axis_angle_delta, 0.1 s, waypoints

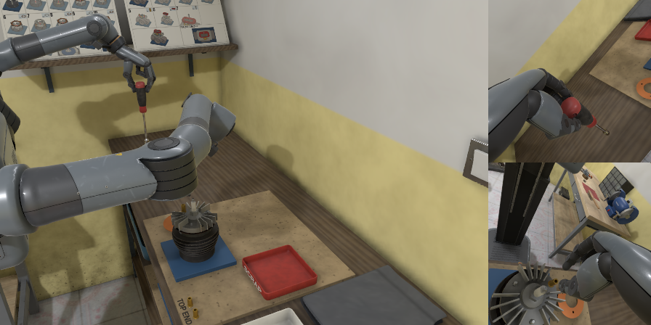R 489 57 207, -1 0 -100, -85 52 1, 6, tips 17 30 123, 25 63 125, 6 43 75, -13 40 66. L 499 449 397, 0 0 -100, -94 34 0, 20, tips 16 -28 124, 25 -68 125, 6 -60 123, -14 -43 57. Base. Camera 222 -862 738, 40 81 -43, 89 -45 -2

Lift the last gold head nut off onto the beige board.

right position: 0.1 -0.1 -0.5; rotation: 0.33 -0.53 -0.78 0.6; gripper: 0.7; thumb: 0.0 0.0 0.0; index: 0.0 -0.1 0.0; middle: 0.0 0.0 -0.1; ring: 0.0 0.0 -0.1
left position: 0.0 -0.2 0.1; rotation: 0.32 0.72 0.62 0.4; gripper: 0.5; thumb: 0.4 -1.5 -0.4; index: -0.1 1.3 -0.4; middle: 0.0 0.2 -0.1; ring: 0.0 0.0 0.0
base: 0.0 0.0 0.0
